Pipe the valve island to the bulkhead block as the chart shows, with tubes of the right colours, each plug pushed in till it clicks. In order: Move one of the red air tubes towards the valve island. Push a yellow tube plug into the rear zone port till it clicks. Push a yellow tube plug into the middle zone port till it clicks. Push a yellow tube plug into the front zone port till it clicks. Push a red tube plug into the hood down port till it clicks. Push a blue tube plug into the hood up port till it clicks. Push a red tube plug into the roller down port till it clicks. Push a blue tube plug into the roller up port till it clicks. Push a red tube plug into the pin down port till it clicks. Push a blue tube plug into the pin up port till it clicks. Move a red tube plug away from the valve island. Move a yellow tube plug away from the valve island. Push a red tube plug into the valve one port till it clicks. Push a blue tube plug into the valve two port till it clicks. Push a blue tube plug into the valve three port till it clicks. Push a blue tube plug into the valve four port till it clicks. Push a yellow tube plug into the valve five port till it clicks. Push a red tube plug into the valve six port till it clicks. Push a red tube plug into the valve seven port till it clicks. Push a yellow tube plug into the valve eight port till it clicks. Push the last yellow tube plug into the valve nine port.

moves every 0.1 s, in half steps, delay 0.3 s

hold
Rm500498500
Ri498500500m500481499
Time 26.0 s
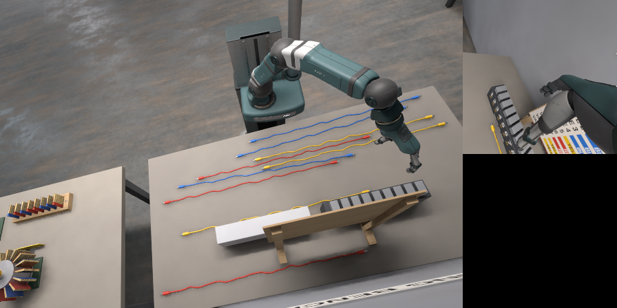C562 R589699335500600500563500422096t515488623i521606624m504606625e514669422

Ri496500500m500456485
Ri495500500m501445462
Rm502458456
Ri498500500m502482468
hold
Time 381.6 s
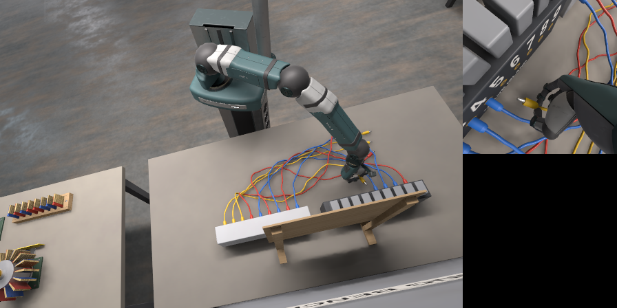C562 R587785349567574501426567489000t518535607i522550608m506545563e518667390

R467446516503504505500
R454436512504508507500t501509496
R439434501507514508500t501510495i499491495
R428454480508520511500t501512494i500490494
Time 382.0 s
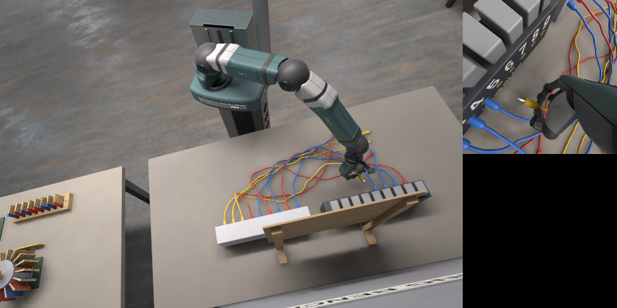C562 R584779351566575501425566490000t518535607i522550608m506545563e517659390

R424480462509524513500t501513493i500489492
R435498456509524513500t502514492i502488491
R448502460508522510500t502516492i503486491
R466502471507516508500t501514493i502488492
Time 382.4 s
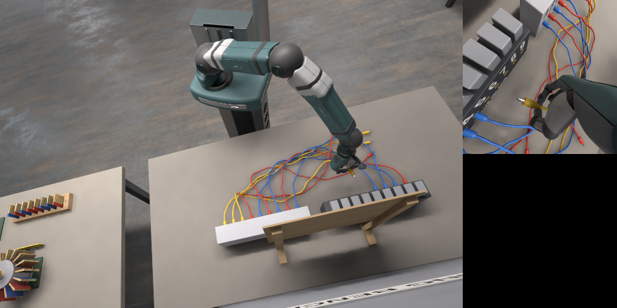C562 R571767350562579498421562501000t518535607i520550608m506545563e511644390

R478500480503510505500t501509496i502492496
R490500490502504504500t500508497i501493497
R496500497501502502500
Rt501508496i502493496
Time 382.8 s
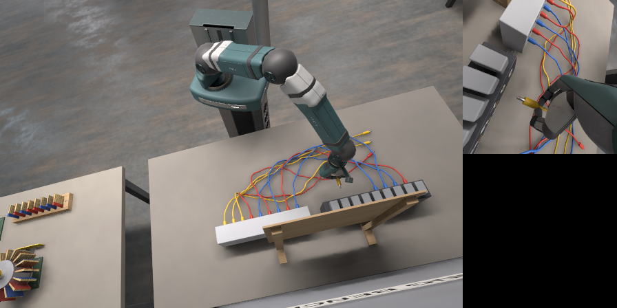C562 R560767342555583493418555516000t518535606i519550607m506545563e507644384

hold
R503500501
B495500509
B486500525
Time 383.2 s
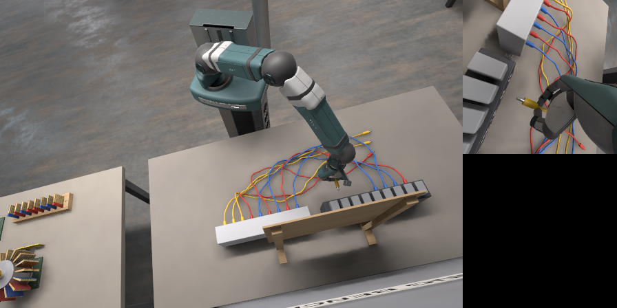C562 R558767341554584493418554519000t517534607i520551608m506545563e507645383

R503498505 B477499543
B470499556
R503498505 B466498563
B465498565
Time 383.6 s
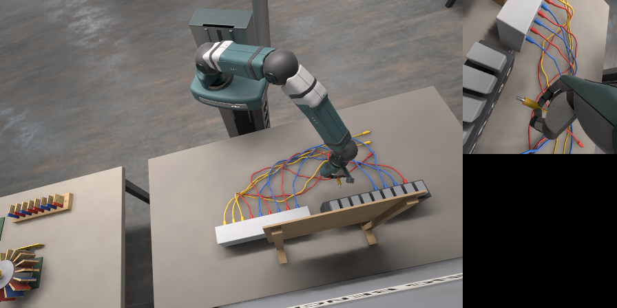C562 R562767346554584495417554516000t517534607i519551608m506545563e510645388

B468498560
Rt501509496i502492495 B473499549
Rt501508496i502493495 B481499535
Rt501510495i502491494 B490500518
